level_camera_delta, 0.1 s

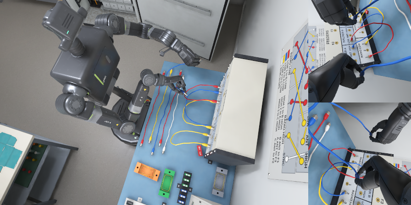R 45 963 406, 54 63 -55, 72 -1 70, 1, tips 14 36 125, 16 59 126, 7 45 63, -10 43 56, -21 42 51. L 138 951 585, 75 63 19, -25 1 97, 2, tips 13 -34 124, 17 -57 125, 7 -45 63, -10 -43 56, -22 -42 51. Base. Camera 1150, -11 93 34, 99 12 0

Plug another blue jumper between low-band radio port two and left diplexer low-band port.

R532499540501480500499t503518493i503482493m500500500r500500500l500500500 L525493498500521501498t503484495i502515494m500500500r500500500l501500500 B500500500
